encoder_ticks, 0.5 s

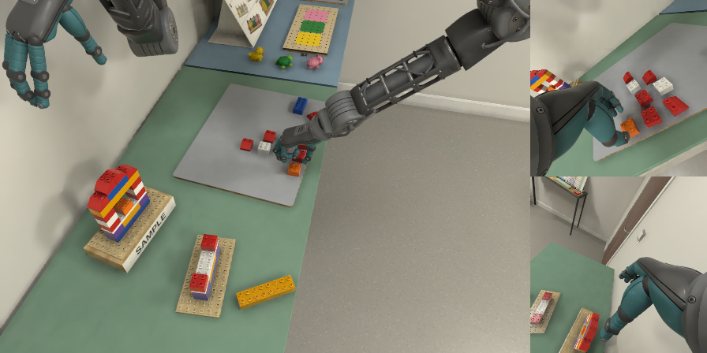R joints 5 -7 -31 142 -24 -115 14, 379 -85 475, 0 0 -100, 100 0 0, 96, tips 15 -12 123, 21 106 124, 4 106 125, -13 107 122. L joints -43 46 -43 110 22 -16 -38, 16 135 64, 1 0 -100, -24 97 0, 40, tips 15 -19 124, 24 -74 125, 6 -74 125, -10 -40 66. Torso joints 624. Base. Camera 653 391 800, -56 -31 -77, -47 88 0
2106,1968,1691,3664,1779,741,2208,96,15,-12,123,21,106,124,4,106,125,-13,107,122,1563,2571,1555,3296,2298,1866,1619,40,15,-19,124,24,-74,125,6,-74,125,-10,-40,66,624,0,0,2048

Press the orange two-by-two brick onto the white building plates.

2106,1968,1691,3664,1779,741,2208,96,15,-12,123,21,106,124,4,106,125,-13,107,122,1584,2565,1537,3268,2308,1878,1614,39,15,-19,124,24,-74,125,6,-73,125,-10,-41,66,624,0,0,2048
